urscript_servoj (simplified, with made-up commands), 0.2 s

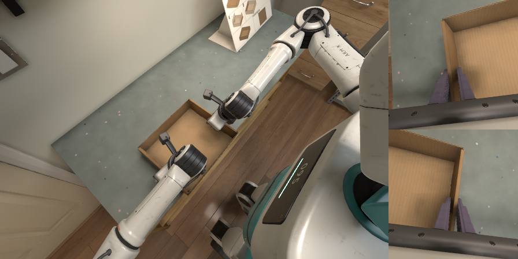R joints 94 35 -110 124 -121 84 92, 434 -158 40, 39 -16 -91, 1 -98 18, 15. L joints 69 32 -84 122 -131 103 83, 431 130 42, 39 16 -91, 0 -99 -17, 20. Torso joints 365. Base. Camera 237 179 688, 30 -34 -89, -76 -65 -1
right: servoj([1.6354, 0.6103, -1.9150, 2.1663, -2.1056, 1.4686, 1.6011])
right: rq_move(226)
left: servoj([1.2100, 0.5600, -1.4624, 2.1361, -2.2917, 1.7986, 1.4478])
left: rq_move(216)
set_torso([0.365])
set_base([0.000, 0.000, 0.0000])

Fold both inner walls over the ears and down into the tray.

right: servoj([1.6207, 0.5757, -1.9301, 2.1286, -2.0969, 1.4803, 1.6009])
right: rq_move(240)
left: servoj([1.2043, 0.5371, -1.4895, 2.0938, -2.2943, 1.8060, 1.4325])
left: rq_move(235)
set_torso([0.363])
